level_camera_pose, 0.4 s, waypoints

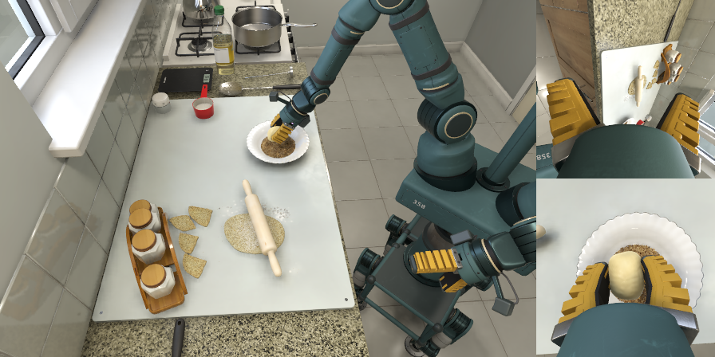R 20 763 842, -57 82 -2, -4 0 100, 39. L 307 644 289, -71 71 0, -71 -71 0, 87. Camera 847, -1 76 64, 100 1 0
R505691460443582498496500600039 L577661322429571500429429500087

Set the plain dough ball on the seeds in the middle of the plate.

R506702463443582498496500600036
